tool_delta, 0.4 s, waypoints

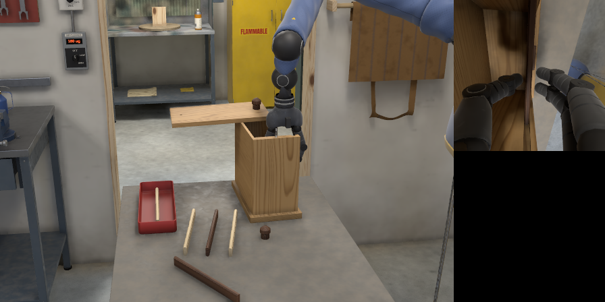R 172 651 1707, 2 100 4, 98 -3 17, 22, tips 0 -23 177, 15 21 178, -15 21 178. Base. Camera 797, 0 34 94, 100 1 0

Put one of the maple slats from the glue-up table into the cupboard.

R468440365500499504501t500500500i500501500m500500500 B500500500
